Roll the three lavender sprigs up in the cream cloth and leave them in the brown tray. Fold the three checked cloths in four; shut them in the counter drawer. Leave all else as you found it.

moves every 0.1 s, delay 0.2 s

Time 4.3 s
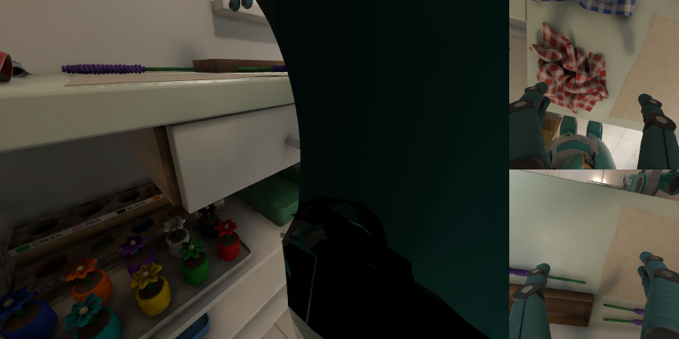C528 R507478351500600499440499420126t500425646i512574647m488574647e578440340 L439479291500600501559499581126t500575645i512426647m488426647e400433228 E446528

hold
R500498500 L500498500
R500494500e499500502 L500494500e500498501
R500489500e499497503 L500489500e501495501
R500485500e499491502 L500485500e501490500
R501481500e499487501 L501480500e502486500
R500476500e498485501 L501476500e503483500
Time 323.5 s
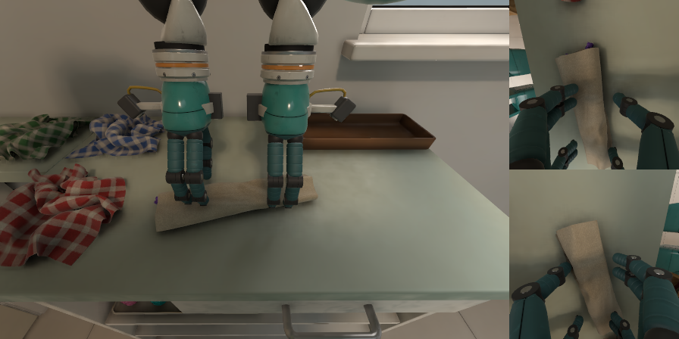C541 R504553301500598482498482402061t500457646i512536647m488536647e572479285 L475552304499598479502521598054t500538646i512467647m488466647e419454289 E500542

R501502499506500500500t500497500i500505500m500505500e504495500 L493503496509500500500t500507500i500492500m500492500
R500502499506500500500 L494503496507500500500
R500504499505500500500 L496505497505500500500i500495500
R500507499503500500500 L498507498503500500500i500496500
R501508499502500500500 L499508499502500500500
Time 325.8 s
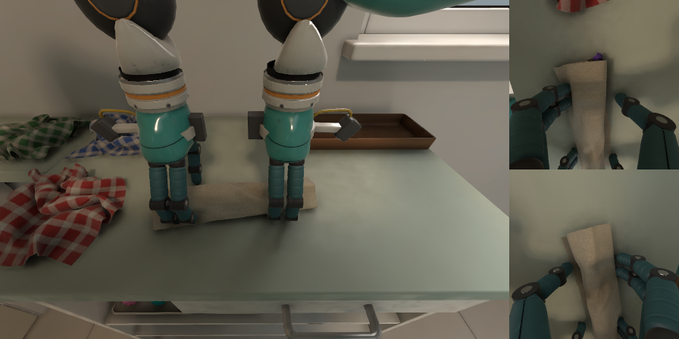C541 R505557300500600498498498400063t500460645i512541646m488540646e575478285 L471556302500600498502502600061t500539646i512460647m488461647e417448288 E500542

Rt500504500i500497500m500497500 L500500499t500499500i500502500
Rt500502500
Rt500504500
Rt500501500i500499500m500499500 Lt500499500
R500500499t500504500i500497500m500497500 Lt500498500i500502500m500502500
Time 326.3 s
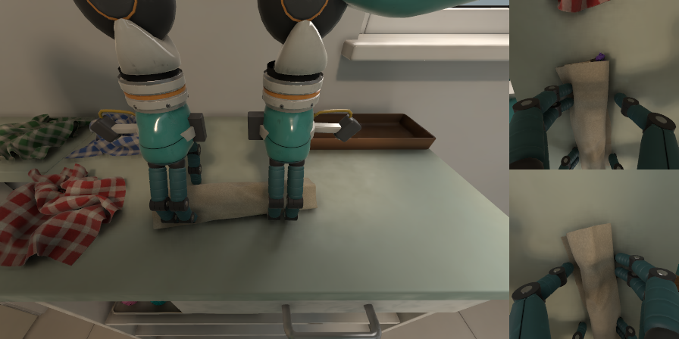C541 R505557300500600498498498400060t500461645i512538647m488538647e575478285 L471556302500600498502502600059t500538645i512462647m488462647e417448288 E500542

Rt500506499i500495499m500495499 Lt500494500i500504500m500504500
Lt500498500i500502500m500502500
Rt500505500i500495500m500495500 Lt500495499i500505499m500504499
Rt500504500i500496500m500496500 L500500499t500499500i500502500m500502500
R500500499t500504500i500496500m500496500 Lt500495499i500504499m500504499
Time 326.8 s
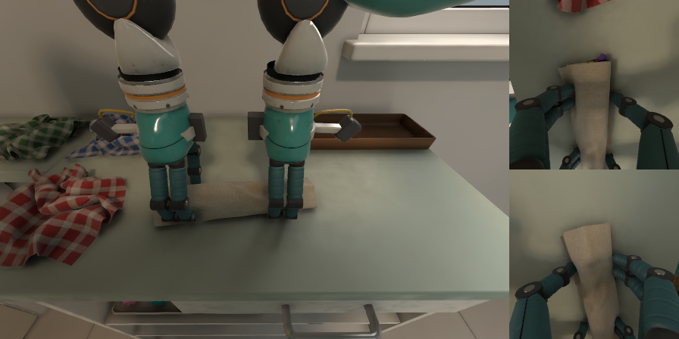C541 R505557300500600498498498400049t500467645i512534646m488534646e575478285 L471556302500600498502502600053t500535645i512464647m488464647e417448288 E500542

Rt500504500i500496500m500496500 Lt500500501i500501500m500501500
Lt500496500i500503500m500503500
L500501499t500495500i500504500m500504500
Ri500498500m500498500
Ri500499500m500499500 Lt500495499i500505500m500504500
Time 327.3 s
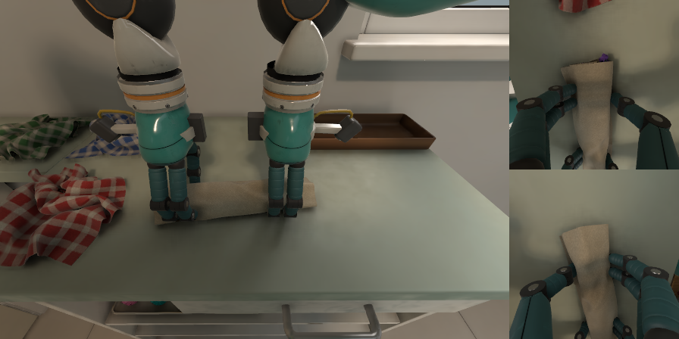C541 R505557300500600498498498400039t500473645i512529646m488529646e575478285 L471556301500600498502502600046t500531645i512468646m488468646e417448287 E500542

R500500499t500499501i500500501m500500501 L500500500t500496499i500505499m500504499
Rt500501500i500499500m500499500 Lt500496499
Rt500505499i500497499m500497499 Li500504500m500503500
Ri500496499m500496499 Lt500497500i500504500m500503500
R500500499 Lt500497500
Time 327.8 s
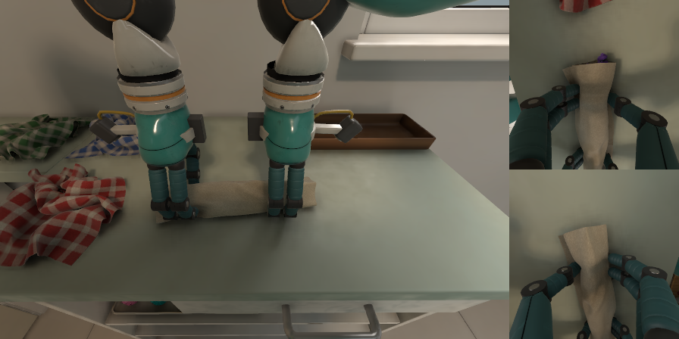C541 R505557300500600498498498400038t500473645i512528646m488528646e575478285 L471556301500600498502502600036t500526644i512472646m488473645e417448288 E500542

Rt500503500i500497500m500497500 Lt500497500i500504500m500503500
Rm500497500 Lt500497500m500503500
Rt500503500i500497500 L500500501t500497500i500504500m500503500
Rm500497500 Lt500497500m500503500
R500501499t500503500i500497500 Lt500497500i500504500m500503500
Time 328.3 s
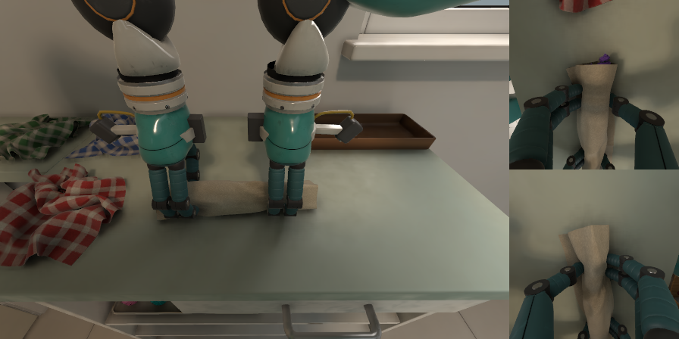C541 R505557299500600498498498400028t500478644i512524646m488523646e575478285 L471556301500600498502502600029t500522644i512476646m488476646e417448288 E500542

Ri500497500m500497500 Lt500497499i500503499m500503499
Rt500503500i500497500 Lt500497499i500504499m500504499
Lt500496499
Rt500504499i500497499m500497499 Lm500503500
Ri500497499m500497499
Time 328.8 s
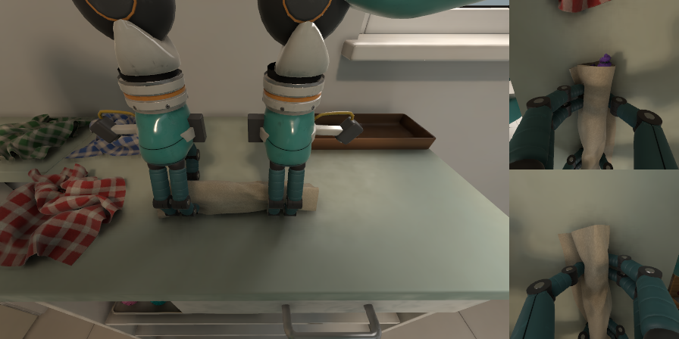C541 R505557299500600498498498400024t500480645i512521646m488521646e576478285 L471556301500600498502502600024t500520644i512479646m488478646e417448288 E500542

Rm500497500
Lm500503500
Ri500498500
R500499500t500503500m500498500 Li500503500
Ri500498500
Ri500497500
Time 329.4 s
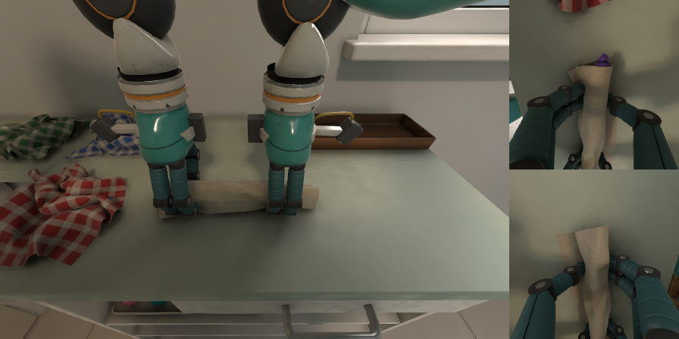C541 R505557299500600498498498400019t500482644i512519646m488518646e576478285 L471556301500600498502502600022t500519644i512480646m488479646e417448287 E500542

Rt500503499m500497499 Lm500503499
R500498501 L500499500t500497499
R500495501501500500500t500504499i500497499m500496499 L500496500501500500500
R500490501502500500500 L500492501
R500487500502500500500i500498500 L500488501502500500500
R500486501502500500500i500498500 L500486502503500500500t500497500
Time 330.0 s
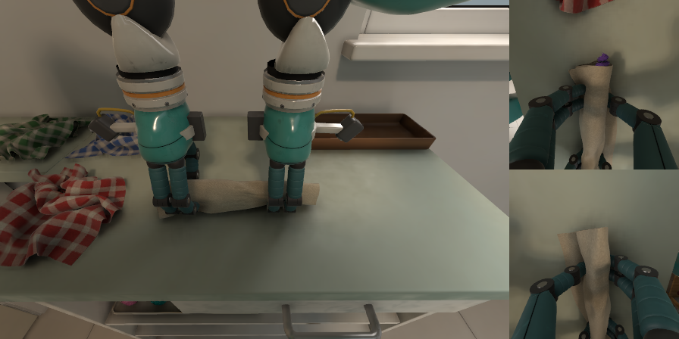C541 R505556299500600499498499400016t500484644i512517646m488517646e576478285 L471555301500600499502501600022t500519644i512481646m488480646e417447287 E500542

R500486502503500500500t500502500m500498500 L500485502503500500500i500502499
R500485504503500500500i500498500 L500485504503500500500m500503499
R500484507504500500500m500498500 L500484507504500500500t500497500m500503500
R500483511505500500500t500502500i500498500m500497500 L500483511504500500500i500502500
R500481515505500500500 L500482515505500500500t500497499
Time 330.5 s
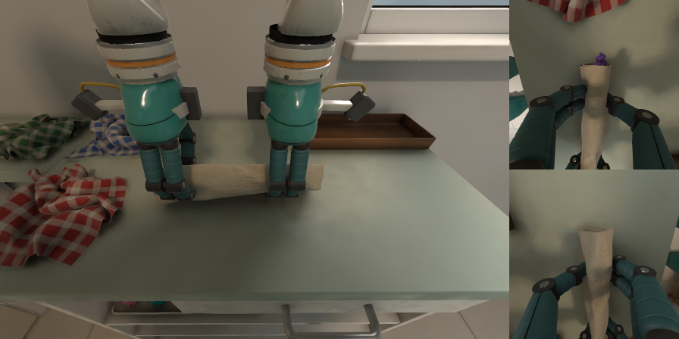C541 R505549301500600504498504400011t500487644i512515645m488515646e577473285 L471547303500600504502496600019t500517644i512483646m488481646e415442286 E500542

R500481518505500500500i500498500 L501482519506500500500t500497499i500502500m500504499e500487496
R500482519505500500500t500503499i500498500m500497499 L501483519505500500500t500496499i500502500m500505499e501488496
R501485518505500500500 L500485518504500500500e500491497
R500488515504500500500i500498500m500497499 L500488515504500500500
R500493510503500500500 L500493510503500500500i500502500m500505499
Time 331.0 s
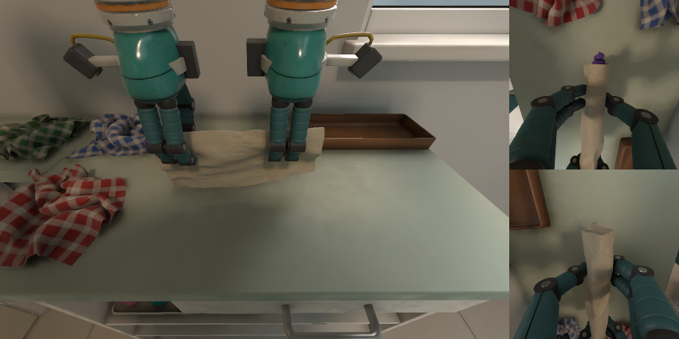C541 R505539309500599513498513401008t500488644i512512645m488514646e577467286 L471538311500599513502487599017t500516645i512484646m488481647e414435284 E500542

Lm500505499
Rt500502500 Li500503499
Rm500498500 L500500500t500496499
Lm500505498
Ri500499500m500497500
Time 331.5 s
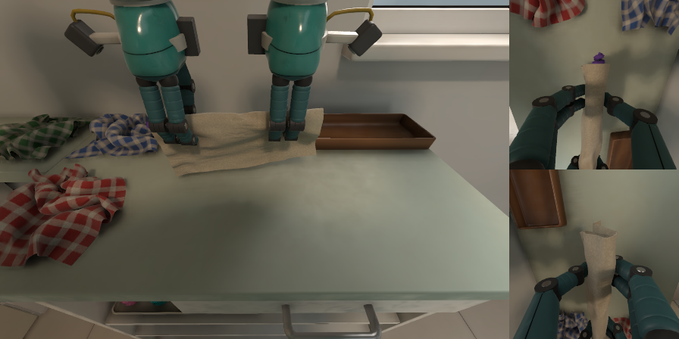C541 R505535314500598518498518402005t500490644i512511646m488512645e577465286 L471534316500598517502483598016t500516645i512484646m488481647e414433283 E500542

Rt500502499
Ri500498499m500497499 B500499500
Rt500503499m500497499 Lm500505499 B500498500
B500496500
Ri500499500 B500495500
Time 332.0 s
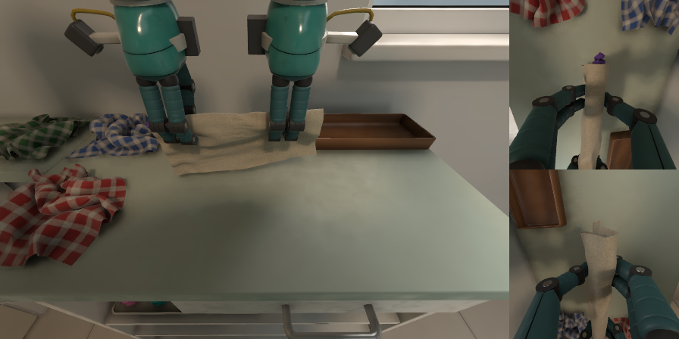C541 R505535314500598518498518402003t500491644i512510646m488512646e577465286 L471534316500598517502483598015t500516645i512485646m488482646e414433283 E500542

B500494500
B500493500
Ri500499500 B500492500
Rm500497499 B500491500
B500490500
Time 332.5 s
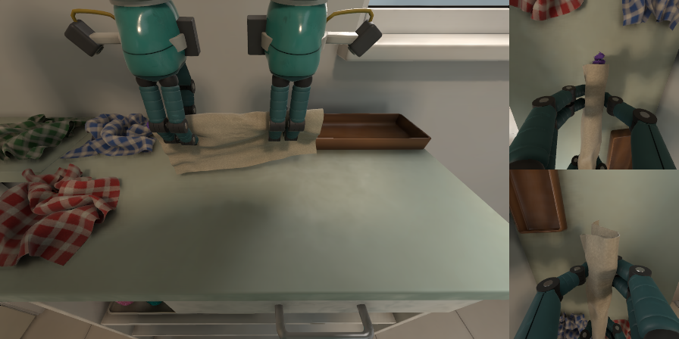C542 R508541312500598518499518402002t500492644i512510645m488511646e581470285 L474540314500598517501483598015t500516645i512485646m488482647e418439280 E500542

B500490500
Ri500499500 B500490500
B500490500
B500490500
B500490500
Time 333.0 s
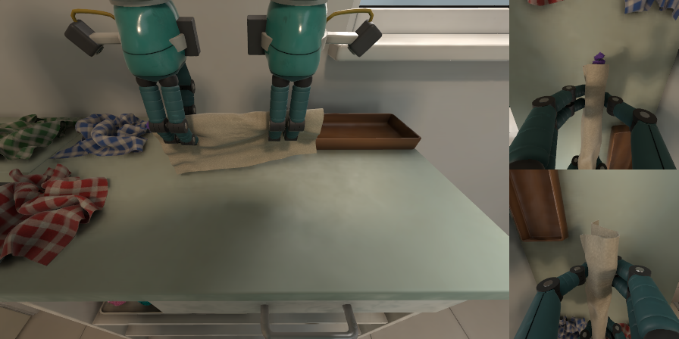C542 R510537314500598518499518402001t500492644i512509645m488511646e582466287 L476536316500598517501483598015t500516645i512485646m488482647e420435282 E500542

B500490500
B500490500
B500491500
B500492500
B500493500
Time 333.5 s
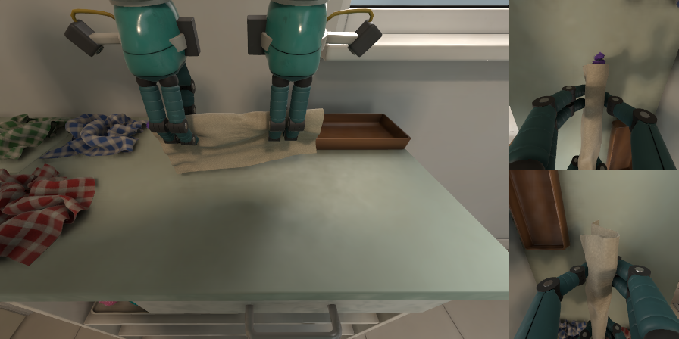C542 R504534315500598518499518402001t500491644i512509646m488511646e577463288 L470533317500598517501483598015t500516645i512485646m488482647e414432284 E500542

B500495500
B500496500
B500497500
B500498500
hold
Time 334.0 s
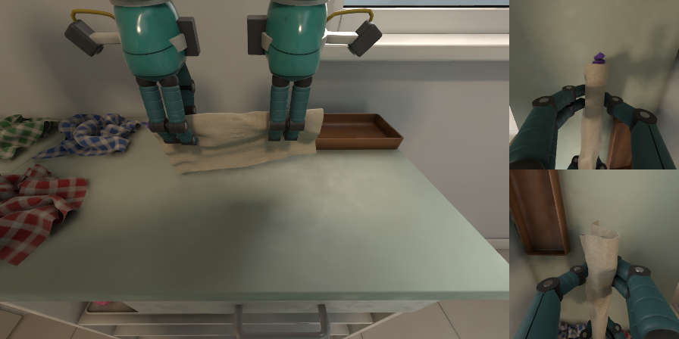C542 R509536313500598518499518402001t500491644i512509645m488511646e581465285 L475535315500598517502483598015t500516645i512485646m488482647e419434282 E500542

B500499500
B500498500
B500496500
B500495500
B500494500
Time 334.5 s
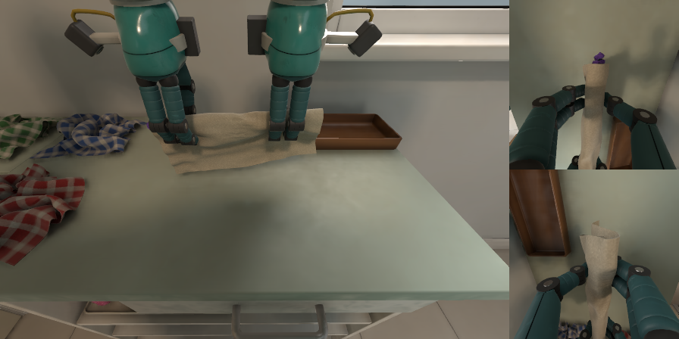C542 R509536313500598518499518402001t500492644i512509645m488511646e582465285 L475535315500598517502483598015t500516645i512485646m488482647e419434282 E500542

B500493500
B500492500
B500492500
B500491500
B500490500
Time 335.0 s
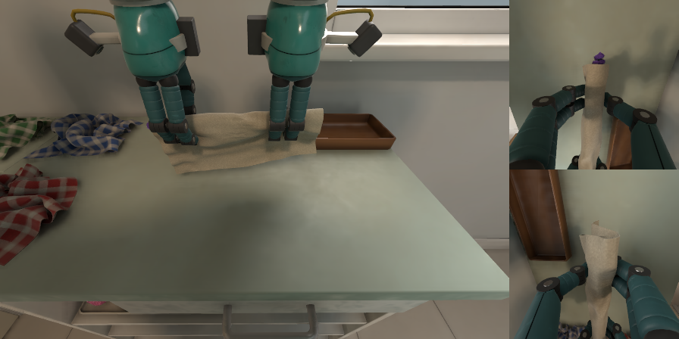C542 R509536312500598518499518402001t500492644i512509645m488510646e582465286 L475535314500598517501483598015t500516645i512485646m488482647e419434281 E500542

B500490500
B500490500
B500490500
B500490500
B500490500
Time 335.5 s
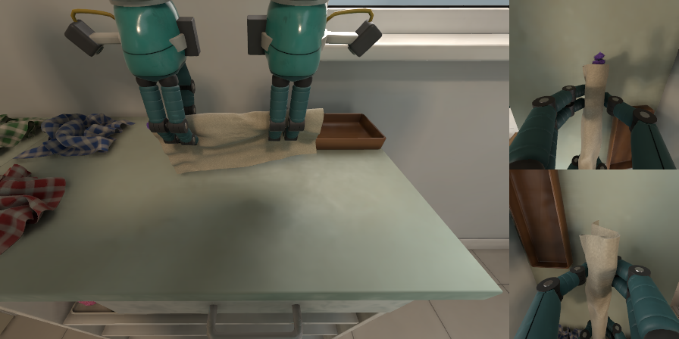C542 R509537313500598518499518402001t500492644i512509645m488510646e581467286 L475536315500598517501483598015t500516645i512485646m488482647e418436282 E500542

B500490500
B500491500
B500493500
B500494500
B500494500
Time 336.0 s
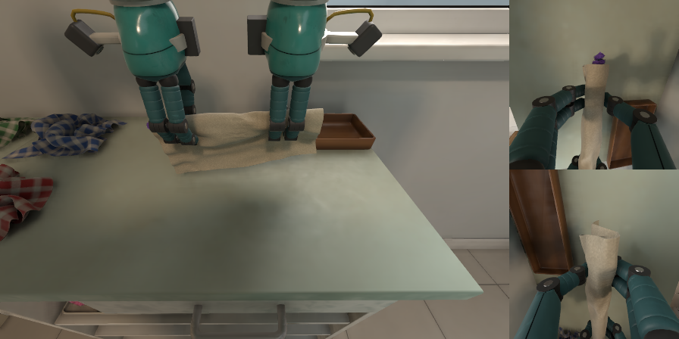C542 R509537312500598518500518402001t500492644i512509645m488510646e582466285 L475536314500598517501483598015t500516645i512485646m488482647e419435280 E500542

B500495500
B500497500
B500498500
hold
hold
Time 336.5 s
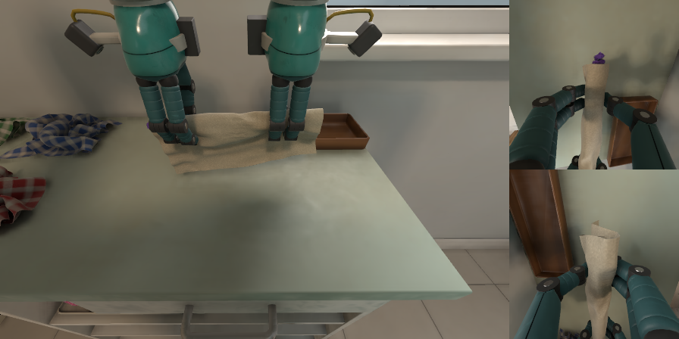C542 R512539314500598518500518402001t500492644i512509645m488510646e584469287 L478538316500598517500483598015t500516645i512485646m488482647e422437282 E500542

B500498500
B500496500
B500495500
B500494500
B500493500
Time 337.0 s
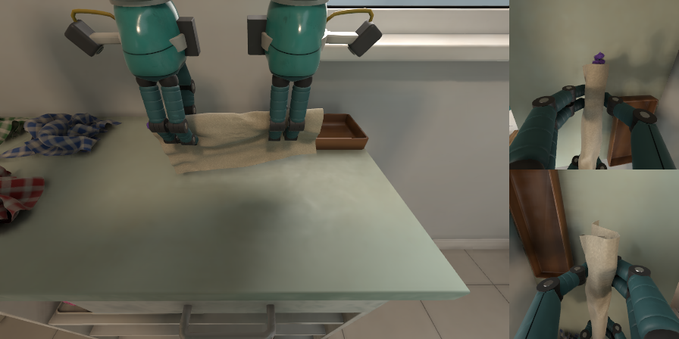C542 R512539314500598518500518402001t500492644i512509645m488510646e585469287 L478538316500598517500483598015t500516645i512485646m488482647e422437282 E500542

B500492500
B500491500
B500490500
B500490500
B500490500
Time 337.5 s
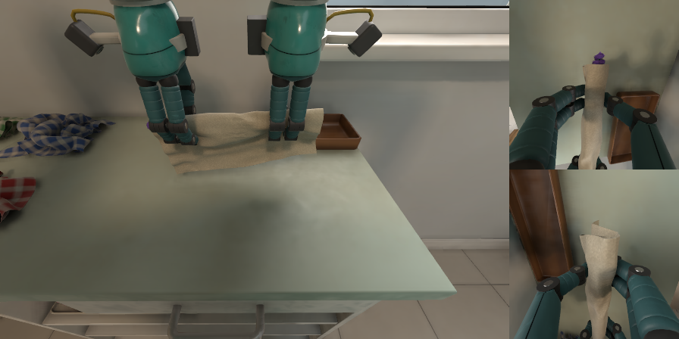C541 R511535316500598518500518402001t500492644i512509645m488510646e583464290 L477534318500598517500483598015t500516645i512485646m488482647e420433284 E500542

B500490500
B500490500
B500490500
B500490500
B500491500
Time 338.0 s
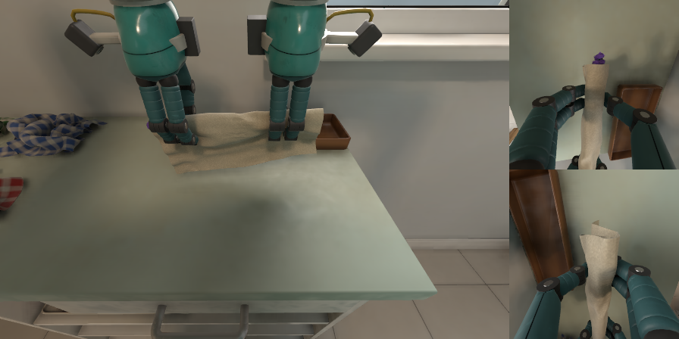C541 R509537315500598518499518402001t500492644i512509645m488510646e581467287 L474536317500598517502483598015t500516645i512485646m488482647e418435284 E500542

B500492500
B500492500
B500493500
B500495500
B500496500
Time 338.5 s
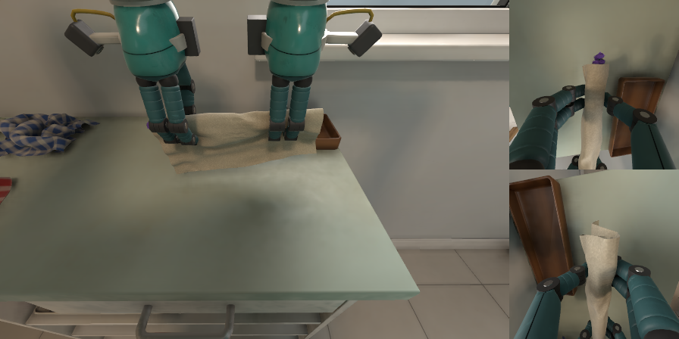C543 R509538312500598518501518402001t500492644i512509645m488510646e582468287 L475537313500598517499483598015t500516645i512485646m488482647e420436278 E500542

B500497500
hold
B500499500
B500497500
B500495500
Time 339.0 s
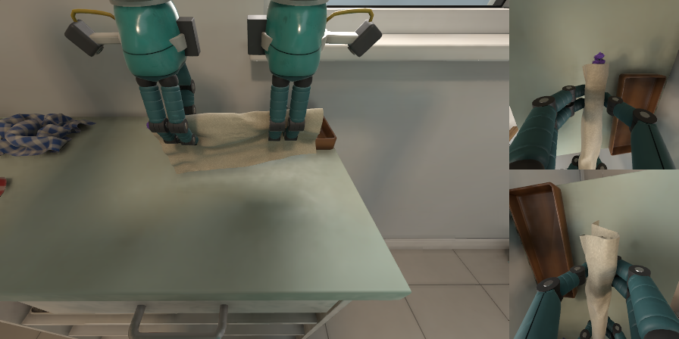C541 R508534314500598518500518402001t500492644i512509645m488510646e581464288 L474533316500598517501483598015t500516645i512485646m488482647e418432283 E500542

B500493500
B500491500
B500491500
B500493500
B500495500
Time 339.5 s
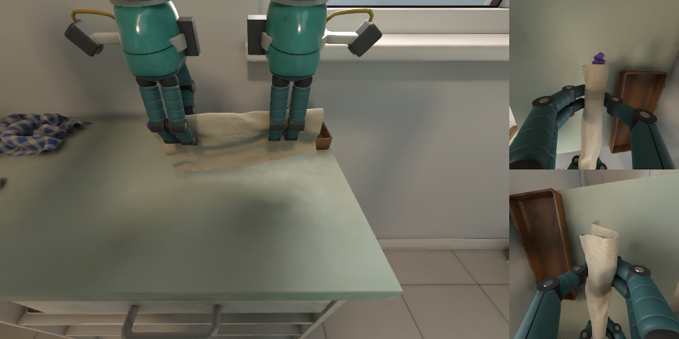C542 R509538312500598518500518402001t500492644i512509645m488510646e582468285 L475537314500598517500483598015t500516645i512485646m488482647e419437280 E500542

hold
hold
hold
hold
hold
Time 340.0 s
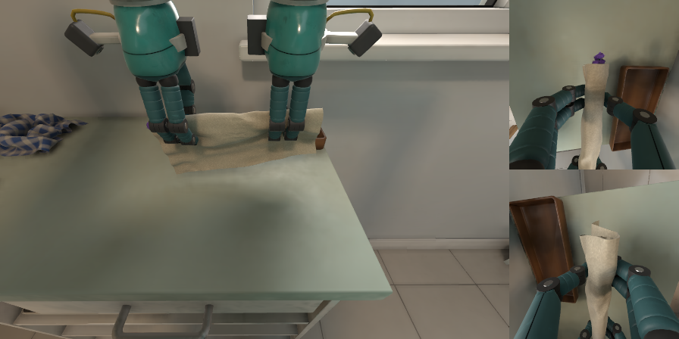C542 R508538314500598518499518402001t500492644i512509645m488510646e581467287 L474537316500598517501483598015t500516645i512485646m488482647e418436282 E500542

hold
hold
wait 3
R502499504501500500500 L502495505501500500500
R505497510502500500500 L505491510502500500500
R508496515503500500500 L508487515503500500500
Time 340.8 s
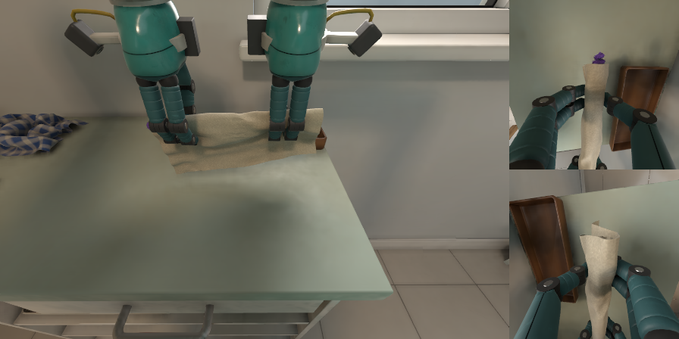C542 R508538314500598518499518402001t500492644i512509645m488510646e581467287 L474537316500598517501483598015t500516645i512485646m488482647e418436282 E500542

R509496518503501500500 L509487518503500500500
R509497521503501500500 L509488521503500500500
R509498522504500500500 L509491523504500500500
R508499523504500499500 L508496525504500499500
R508500525503500499500 L508499526504500499500
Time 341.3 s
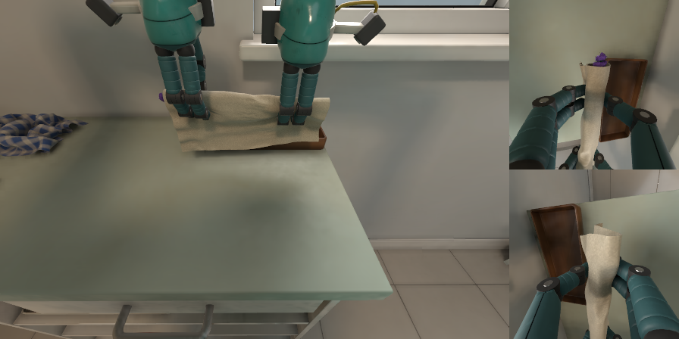C542 R513536323500597523498523403001t500492644i512509646m488510645e583466286 L479530325500597523501477597015t500515645i512485646m488482647e421435283 E500542

R507500528503500500500 L508500529504500500500
R507500529504500500500 L508500531504500500500
R507501529504500500500 L507500531503500500500
R506501528503500500500 L506500529503500500500
R504501524503500500500 L504500525503500500500
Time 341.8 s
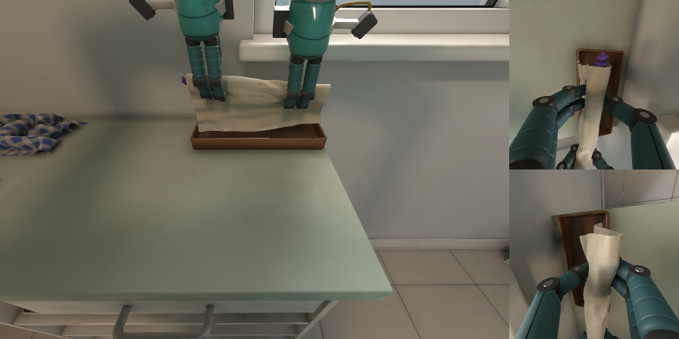C542 R517536338501596529499529404000t500492644i512509646m488509645e582467286 L483529341501596529501471596015t500516645i512486646m488482647e427439286 E500542

R503501519 L503500521503500500500
R502502514502500500500 L502502515
R501504512 L501504512502500500500
R501507510501500500500 L501506510
R501508508501500500500 L501507508
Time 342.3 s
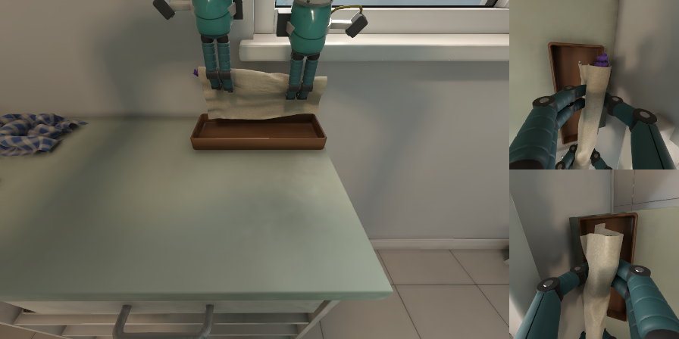C542 R519537349501594533499533406000t500492644i512509646m488509645e579468287 L485530352500595533501467595015t500516645i512486646m488481647e433445288 E500542

R501507506 L500507506501499499500
R500505504501500500500 L500505504
R500503503t500501500i500498500 L500503502501500500500
hold
Rm500498500 L500501501
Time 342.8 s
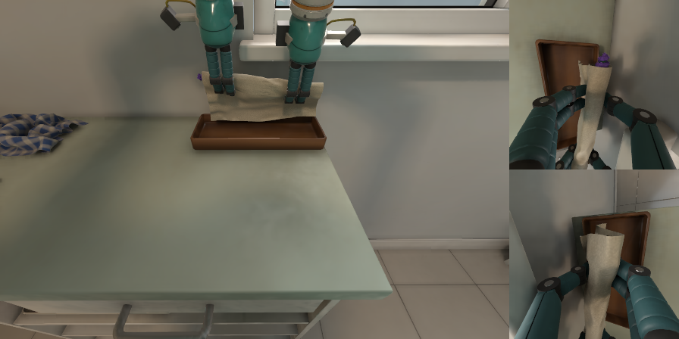C542 R519540353501594535499535406000t500493644i512509646m488509645e577471288 L485533356501594534501466594015t500516645i512486645m488481647e435449289 E500542

Rt500502499i500498499
hold
Ri500497499
Rm500498499
hold
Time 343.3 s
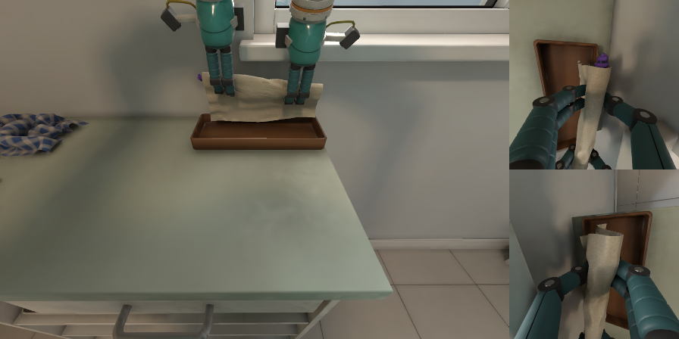C542 R519541353501594535499535406000t500493644i512509646m488509646e577471287 L485533356501594535501465594015t500516645i512486645m488481647e435449289 E500542

hold
hold
hold
Lm500506498
Lt500496499
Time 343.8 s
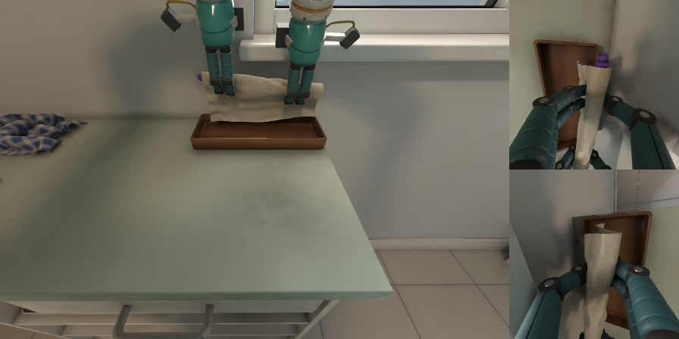C542 R519541353501594535499535406000t500493644i512509646m488508646e577471287 L485533356501594535501465594014t500515645i512486645m488481647e435449289 E500542

hold
hold
Li500502500
hold
hold
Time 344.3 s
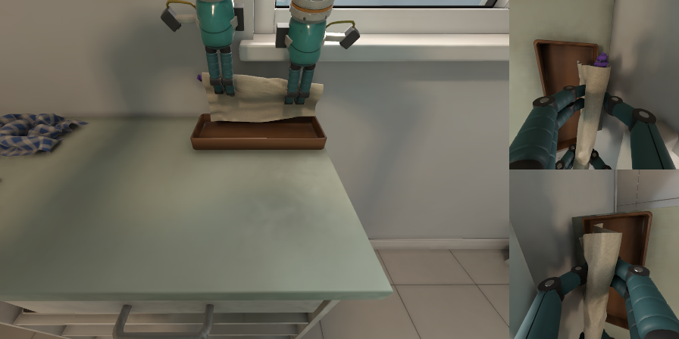C542 R519541353501594535499535406000t500493644i512509646m488508645e577471287 L485533356501594535501465594014t500515645i512486645m488482647e435449289 E500542

Lt500495498m500506498
hold
hold
hold
hold
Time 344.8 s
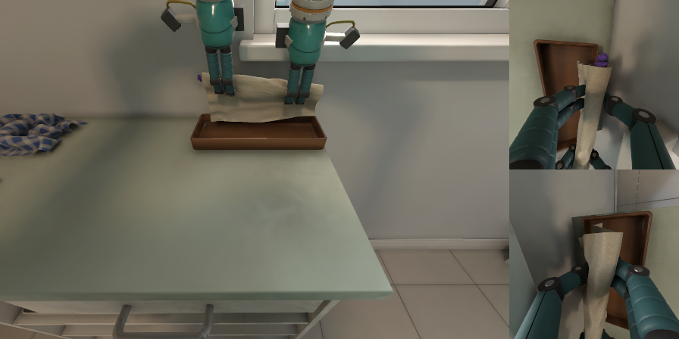C542 R519541353501594535499535406000t500493644i512509646m488508645e577471287 L485533356501594535501465594014t500515645i512486646m488482647e435449289 E500542

R500505503502500500500 L500504503501500500500
R500511506505500500500 L500508505502500500500e505502501
R500517507506500500500 L500512506503500500500
R500519506506500500500 L501512507504500500500
R500516505505500500500 L500512506503500500500
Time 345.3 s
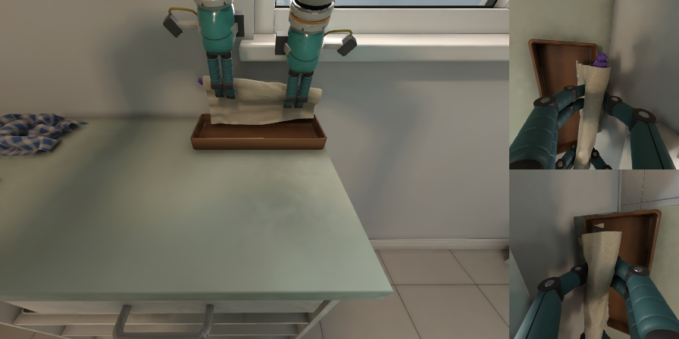C542 R519544355501592539499539408000t500493644i512509646m488508645e577472287 L485536357501593536501464593013t500514645i512486646m488482647e436450289 E500542

R500512503503500500500e498504499 L500509504502500500500
R500508500500500500500 L500505500500500500500
R500503497497500500500 L500503496498500500500
R500502493493500500500 L499503491495499500500
R500501491491500500500 L499502489492499500500
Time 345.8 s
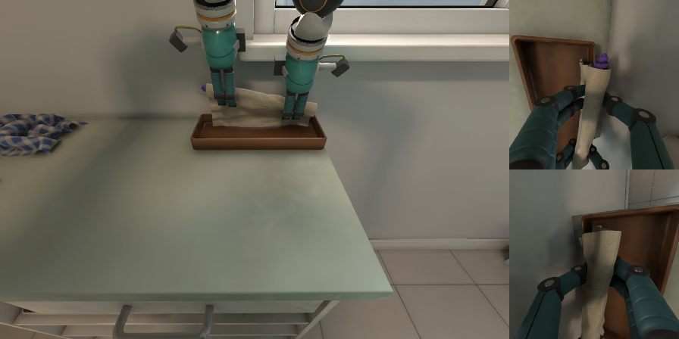C542 R519551356501590544499544410000t500493644i512509646m488508645e576476287 L485541359500592539502461592013t500514645i512486646m488482647e438453289 E500542

R500500491490500500500 L500501488491500500500
R500501491490500500500 L500502488491500500500
R500502492490500500500 L500502489492500500500
R500502492491500500500 L500503490493500500500
R500502493492500500500 L500504490493500500500
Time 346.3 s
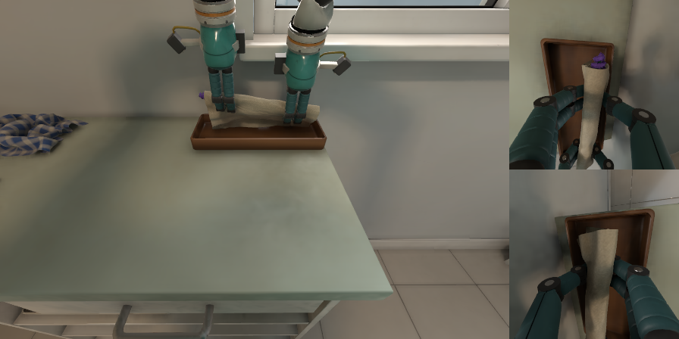C542 R519552351501596528499528404000t500493644i512508646m488508645e574476287 L485542353500597525501475597012t500514645i512486646m488483646e437455290 E500542

R500502493493500500500 L500504490493500500500
R500503493493500500500 L500505491493500500500
R500503494492500500500 L500505492493500500500
R500504495492500500500 L500507493493500500500
R500504495492500500500 L500508494492500500500
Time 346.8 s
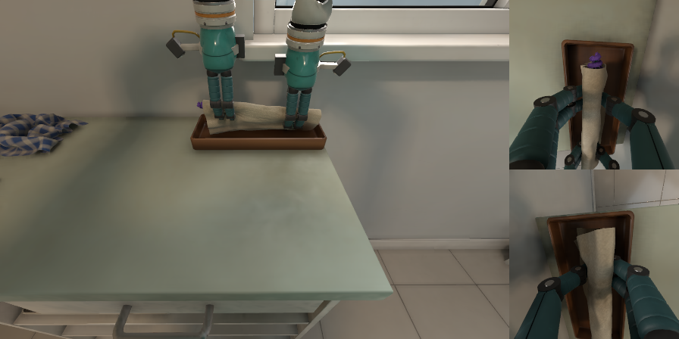C542 R519553347501599513499513401000t500493644i512508646m488508645e571477288 L485544347500599513501487599011t500513644i512486646m488485646e437457290 E500542

R500504496493500500500 L500509495493500500500
R500503497494500501500 L501507496495500500500
L501504497497500500500
L500501499
hold
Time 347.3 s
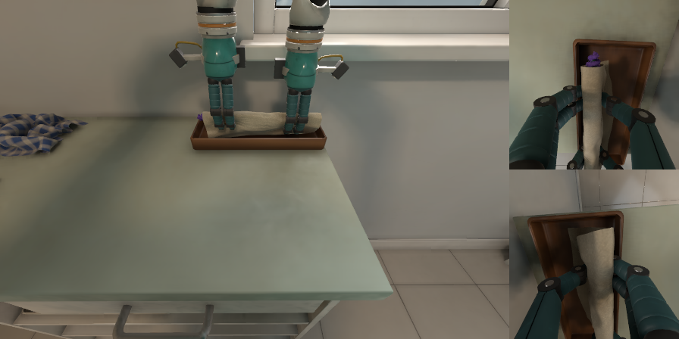C542 R519555344500600500499500400000t500493644i512508646m488508645e566480288 L485549344500600501501499600010t500513644i512486646m488485646e440463290 E500542

R500500500
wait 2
L500502501
R500501501 L500504501
R500502501499500499500 L500507501499500500500
R500502500 L500509502
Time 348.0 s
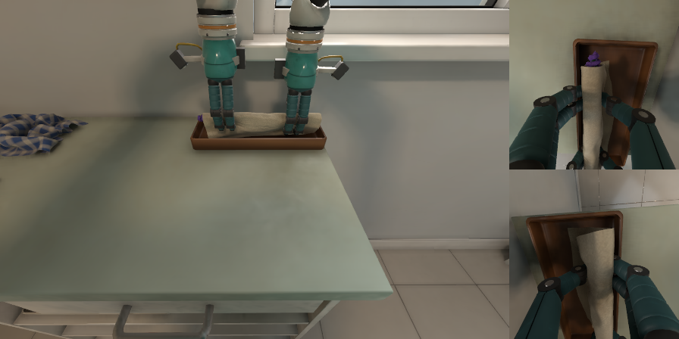C542 R519555344500600500499500400000t500493644i512508646m488508645e566480288 L485549344500600500501500600010t500513644i512486646m488485646e440464290 E500542

R500502500 L500510502
R500502500 L500509502
R500502500499500501500 L500508502499500500500
L500508502m500503500
R500500501 L500508501
